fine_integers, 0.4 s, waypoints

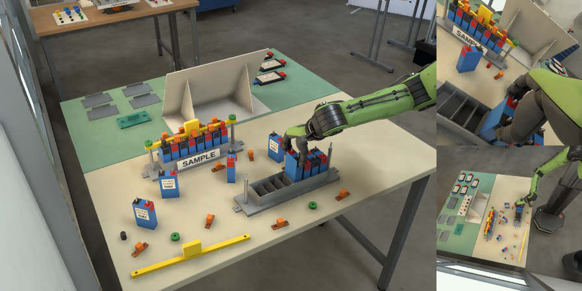R 376 -463 130, -1 -3 -100, 18 -98 2, 50, tips 16 14 125, 24 79 125, 7 79 125, -10 43 56. Base. Camera 822 373 879, -19 -78 -60, -96 27 -4
37585,-46269,12996,31039,2879,-154,4997,1556,1391,12454,2419,7888,12550,677,7887,12544,-1003,4262,5619,0,0,0

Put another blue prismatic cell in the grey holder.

37560,-46323,12069,31126,2889,-85,3542,1799,4681,11637,2263,6225,12259,600,6120,12040,-998,4180,5674,-13,0,-5
